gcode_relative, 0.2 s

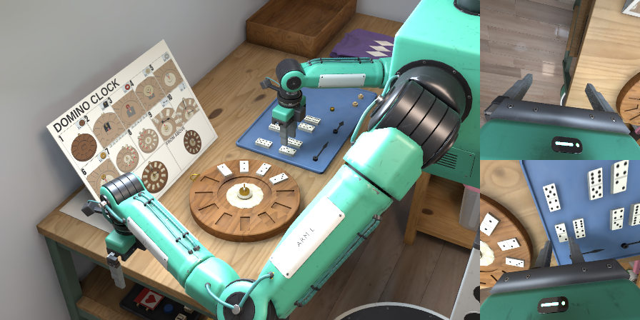R 509 -227 70, 0 0 -100, -9 -100 0, 34. L 575 401 122, 0 0 -100, 0 -100 0, 110. Base. Camera -80 1058 1155, 39 -66 -64, -87 -49 -2

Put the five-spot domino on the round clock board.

T1 G91 G1 X1.7 Y-3.8 Z-13.2 A-0.3 B0.1 C3.1 S33.9
